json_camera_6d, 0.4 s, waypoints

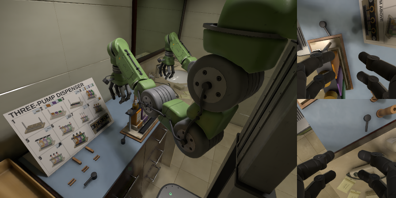R 126 -169 1100, -9 85 52, -55 -48 68, 36, tips 19 -26 147, 18 26 146, -18 27 146, -18 -26 147. L -150 -4 786, -7 84 53, -75 -40 53, 37, tips 18 26 147, 18 -26 146, -18 -26 147, -18 26 147. Base. Camera 650, 8 -85 -52
{"right": {"position": [0.126, -0.169, 1.100], "rotation": [-0.828, 0.224, -0.514, -0.553, -0.477, 0.683], "gripper": 0.036, "thumb": [0.019, -0.026, 0.147], "index": [0.018, 0.026, 0.146], "middle": [-0.018, 0.027, 0.146], "ring": [-0.018, -0.026, 0.147]}, "left": {"position": [-0.150, -0.004, 0.786], "rotation": [-0.655, 0.361, -0.664, -0.752, -0.397, 0.526], "gripper": 0.037, "thumb": [0.018, 0.026, 0.147], "index": [0.018, -0.026, 0.146], "middle": [-0.018, -0.026, 0.147], "ring": [-0.018, 0.026, 0.147]}, "base": [0.000, 0.000, 0.000]}

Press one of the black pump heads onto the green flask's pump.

{"right": {"position": [0.127, -0.170, 1.099], "rotation": [-0.828, 0.224, -0.513, -0.553, -0.478, 0.682], "gripper": 0.037, "thumb": [0.018, -0.026, 0.147], "index": [0.018, 0.026, 0.146], "middle": [-0.018, 0.027, 0.146], "ring": [-0.018, -0.026, 0.146]}, "left": {"position": [-0.135, 0.057, 0.739], "rotation": [-0.470, 0.469, -0.748, -0.880, -0.318, 0.353], "gripper": 0.036, "thumb": [0.019, 0.026, 0.147], "index": [0.018, -0.026, 0.146], "middle": [-0.018, -0.026, 0.147], "ring": [-0.018, 0.026, 0.147]}, "base": [0.000, 0.000, 0.000]}
